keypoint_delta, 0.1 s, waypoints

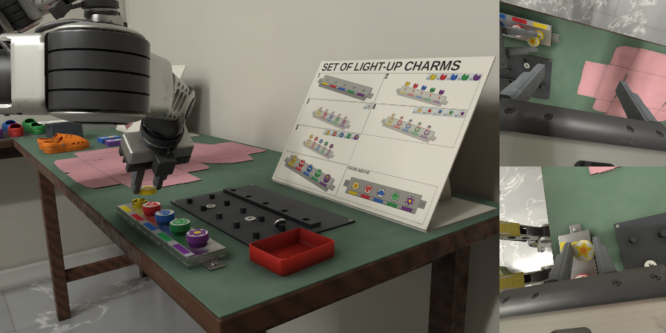R -195 212 822, -35 77 54, 84 0 55, 31. L -281 30 937, 0 100 0, -55 0 84, 110. Base. Camera 1051, -1 22 98, 100 3 0

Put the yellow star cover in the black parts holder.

R578503506526500517474500483 L500500500 B500500500
